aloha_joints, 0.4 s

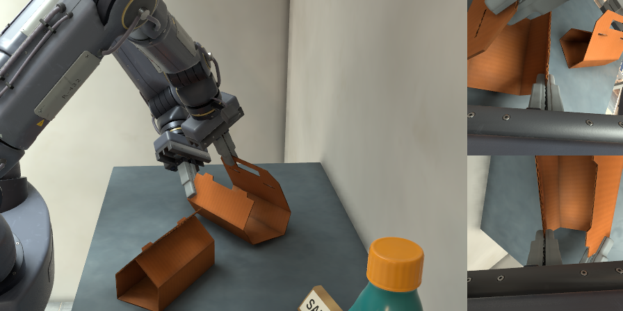R joints -23 49 18 91 -58 40 -39, 527 88 128, 41 18 -89, -82 -36 -45, 1. L joints 20 43 11 107 41 44 81, 450 88 64, 4 -82 -57, -81 -36 46, 1. Torso joints 470. Base. Camera 209 -1032 581, 26 90 -36, 96 -28 0
[0.349, 0.759, 0.184, 1.860, 0.719, 0.767, 1.408, 0.01, -0.404, 0.848, 0.310, 1.590, -1.019, 0.693, -0.681, 0.01, 0.470, 0.000, 0.000, 0.000]

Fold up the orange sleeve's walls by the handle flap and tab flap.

[0.379, 0.851, 0.166, 1.776, 0.835, 0.894, 1.617, 0.00, -0.333, 0.779, 0.327, 1.727, -1.094, 0.533, -0.775, 0.00, 0.470, 0.000, 0.000, 0.000]
